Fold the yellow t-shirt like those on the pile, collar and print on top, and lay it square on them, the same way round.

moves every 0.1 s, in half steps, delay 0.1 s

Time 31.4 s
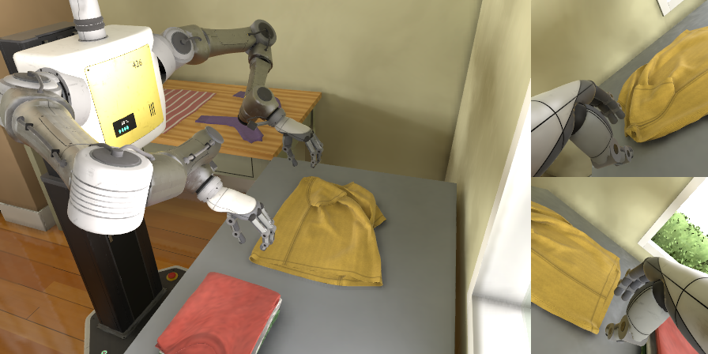C532 R486656435517598493591481464047t513519634i525582635m506583635r489583631e441575369 L522658523518598492411520541046t514480634i525418635m507418635r489417631e491584622

R506460495502496507500 L504460501502506507500e509438497
R511450493502492507500e492464493 L506450502504510507500e507418496
R512450493502492507500e483446487 L508454500504510507500e512408489
R515452492504490507500e483442488 L512456502504510507500e507408485
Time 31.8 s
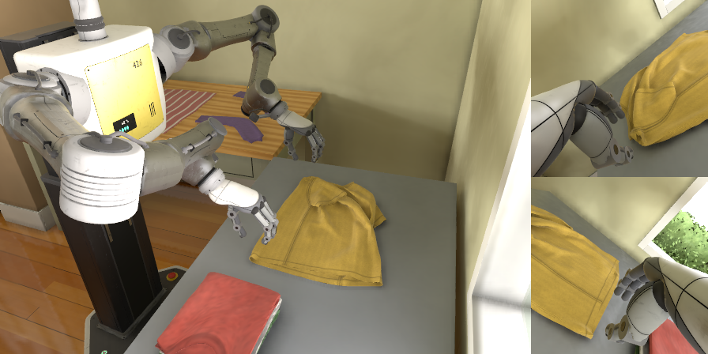C532 R487651434514599494593484466048t513519634i525583635m506583635r489583631e439569368 L523653523515599492412517544047t513481634i525417635m507417635r489416631e493571620

R521448492504488507500 L514450502504514507500e494418492
R524450490502488509500 L518450503506516508500e485436502
R528446490502486509500 L520448502506518508500
R533446489502484507500 L523448501505520506500
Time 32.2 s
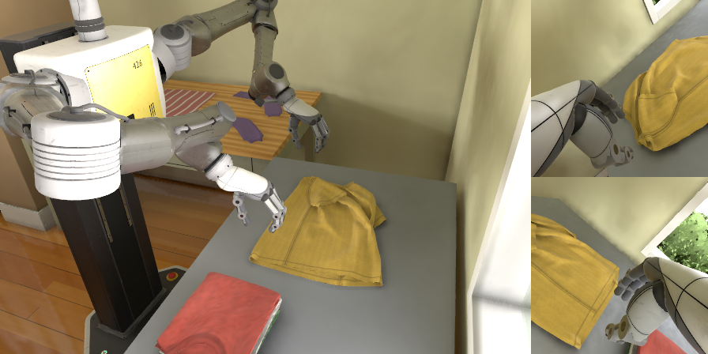C532 R490642433509600497596490473048t513519634i525583635m506583635r489583631e435557366 L526644524509599494415511552048t513481634i525417635m507417635r489416631e492555619

R538450486502482507500 L525450499505522506500
R539452487502482507500 L527450500505524506500
R542454486503482505500 L529452500505524506500
R539458487503482505500 L529456500503522503500
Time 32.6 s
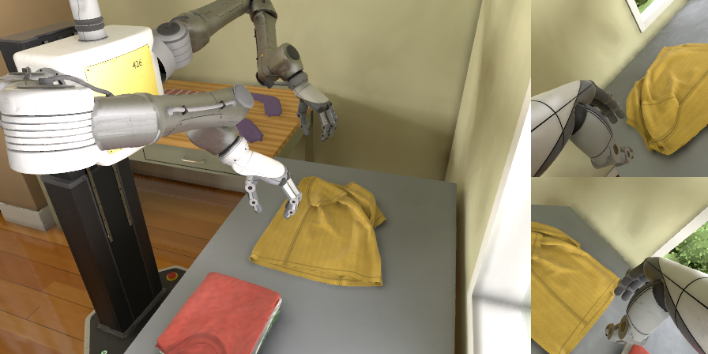C532 R498631431504600498599496484048t513519634i525583635m506583635r489583631e431548364 L531634524504600497424505564048t513481634i525417635m507417635r489416631e488547621

R533466487501484502500 L525464499503520503500
R526474491501488502500 L517472499503516503500
R514486494 L509482498502510501500
R505492497500496500500
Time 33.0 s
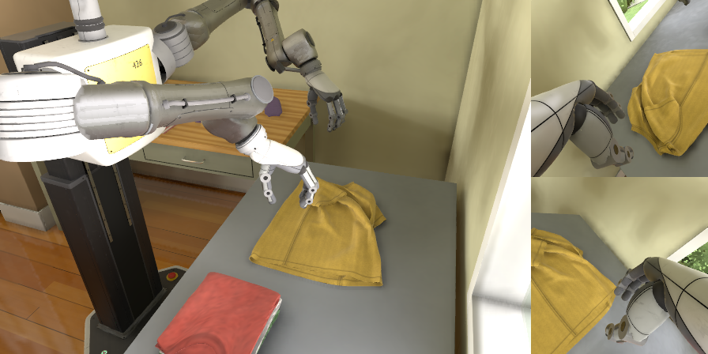C532 R506623428500600500600500497048t513519634i525583635m506583635r489583631e429545364 L537626524500600499436501576048t513481634i525417635m507417635r489416631e487543620

L500496500
R498498499
hold
hold
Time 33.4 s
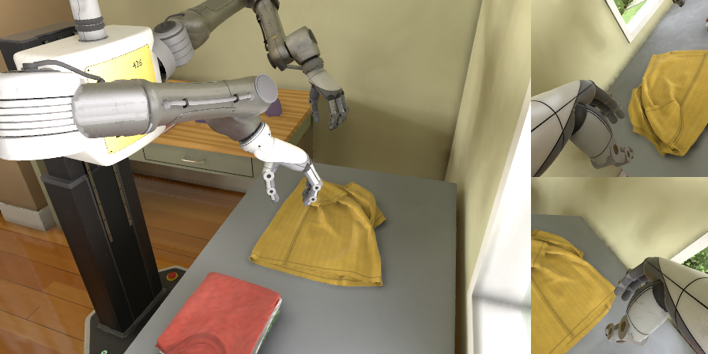C532 R507622428500600500600500499048t513519634i525583635m506583635r489583631e429544364 L538625524500600500437501577048t513481634i525417635m507417635r489416631e487543620

hold
hold
R496498499 L496498499
hold
L496498499
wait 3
R493500502504502501500
R486504511509504505500
R480510519515508511500e504504501
